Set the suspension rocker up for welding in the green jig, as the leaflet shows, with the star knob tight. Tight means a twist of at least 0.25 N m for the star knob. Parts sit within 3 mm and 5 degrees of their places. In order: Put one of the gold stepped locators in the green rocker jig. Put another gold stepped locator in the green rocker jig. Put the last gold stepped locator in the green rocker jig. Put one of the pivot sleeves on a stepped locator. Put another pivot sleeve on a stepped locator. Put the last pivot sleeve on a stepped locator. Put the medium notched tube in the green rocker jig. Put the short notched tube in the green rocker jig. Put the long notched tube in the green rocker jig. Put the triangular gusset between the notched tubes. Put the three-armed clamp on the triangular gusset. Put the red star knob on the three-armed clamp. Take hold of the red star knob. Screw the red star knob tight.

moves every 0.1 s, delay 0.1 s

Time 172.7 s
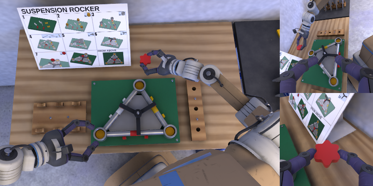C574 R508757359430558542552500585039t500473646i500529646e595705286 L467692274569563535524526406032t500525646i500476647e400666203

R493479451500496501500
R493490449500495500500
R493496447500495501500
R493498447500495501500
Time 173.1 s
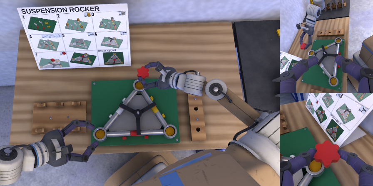C574 R505750337428558538547499588039t500473646i500529646e600706273 L466692274569563535524526406032t500525646i500476647e400666204

R493499447500495500500
R493499448500495500500
R495499454500496501500
R496499461500497501500
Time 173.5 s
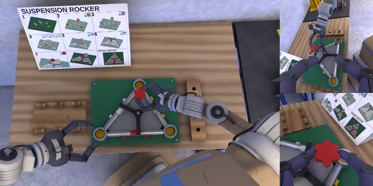C574 R502750318426558534541500591039t500473646i500529646e602706262 L466692274569563535524526406032t500525646i500476647e400666204

R497499472500498500500e502497485
R498499483
R500499493500499500500
R500499497
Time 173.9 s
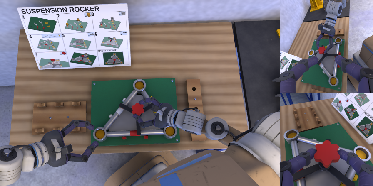C574 R500750305424558531538500592039t500473646i500529646e603705254 L466692274569563535524526406032t500525646i500476647e401666204

hold
hold
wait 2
R502499500
R502500500
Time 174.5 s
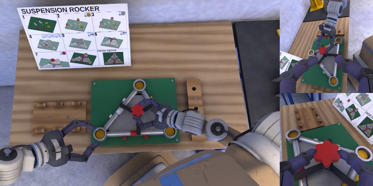C574 R500750304424558531538500593039t500473646i500529646e603705254 L466692274569563535524526406032t500525646i500476647e401666204

hold
hold
hold
R501501499
R501503499
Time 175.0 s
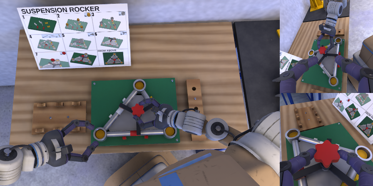C574 R500750305424558531538500593039t500473646i500529646e603704254 L466692274569563535524526406032t500525646i500476647e401666204

R501506499
R500507499501500500500
R500506499
R501506499
